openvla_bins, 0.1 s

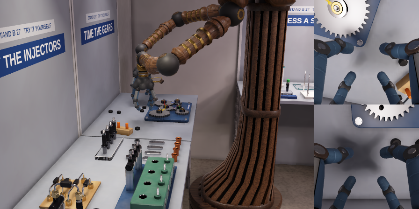R -102 -93 2549, 1 96 29, -80 18 -57, 78, tips 0 -49 179, 49 0 179, 0 49 179, -48 0 179. L -78 7 2204, 1 96 29, 82 16 -55, 77, tips 0 48 179, 48 0 179, 0 -48 179, -48 0 179. Base. Camera 742, 0 -96 -29

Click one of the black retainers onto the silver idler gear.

117 133 114 128 128 128 101 128 128 128 128 128 128 128 128 128 128 128 128 111 133 115 128 134 129 101 128 128 128 128 128 128 128 128 128 128 128 128 128 128 128
